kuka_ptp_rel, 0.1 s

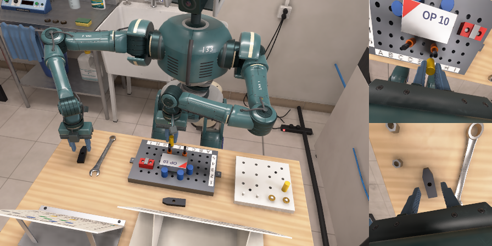R joints 104 75 -123 111 -94 70 24, 388 -375 25, 1 0 -100, -22 98 0, 47. L joints 80 11 -88 112 -98 94 -78, 317 -29 80, -1 1 -100, 3 -100 -1, 19. Torso joints 418. Base. Camera 1059 107 874, -72 -9 -68, -16 99 5

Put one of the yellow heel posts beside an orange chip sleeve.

L: PTP_REL {A1 -0.46, A2 -0.07, A3 -0.55, A4 -0.33, A5 -0.66, A6 -0.47, A7 -0.18}
L: GRIP(0.0)
